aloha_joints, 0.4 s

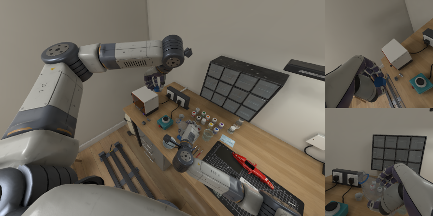R joints 33 18 -79 111 -42 -86 115, 513 33 200, 70 33 -64, 71 -47 53, 47, tips 17 12 125, 20 74 126, 3 74 126, -13 73 121, -27 66 109. L joints 105 37 -91 106 71 -115 120, 544 203 405, 1 0 -100, -52 -86 0, 20, tips 15 -30 124, 23 -63 125, 4 -66 124, -12 -61 122, -27 -62 109. Torso joints 763. Base. Head 20 45. Camera 127 28 716, 66 24 -71, 34 -94 0
[1.826, 0.644, -1.596, 1.849, 1.248, -2.008, 2.098, 0.21, 0.015, -0.030, 0.124, 0.023, -0.063, 0.125, 0.004, -0.066, 0.124, -0.012, -0.061, 0.122, -0.027, -0.062, 0.109, 0.573, 0.309, -1.375, 1.939, -0.736, -1.502, 2.014, 0.49, 0.017, 0.012, 0.125, 0.020, 0.074, 0.126, 0.003, 0.074, 0.126, -0.013, 0.073, 0.121, -0.027, 0.066, 0.109, 0.763, 0.000, 0.000, 0.000, 0.349, 0.788]

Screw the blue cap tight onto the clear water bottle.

[1.977, 0.458, -1.748, 1.707, 1.477, -2.011, 2.342, 0.05, 0.019, -0.060, 0.112, 0.021, -0.044, 0.117, 0.004, -0.053, 0.119, -0.012, -0.061, 0.122, -0.027, -0.062, 0.109, 0.528, 0.202, -1.265, 1.959, -0.793, -1.614, 2.185, 0.34, 0.019, 0.052, 0.113, 0.020, 0.050, 0.119, 0.004, 0.061, 0.122, -0.013, 0.069, 0.121, -0.027, 0.066, 0.109, 0.763, 0.000, 0.000, 0.000, 0.349, 0.788]
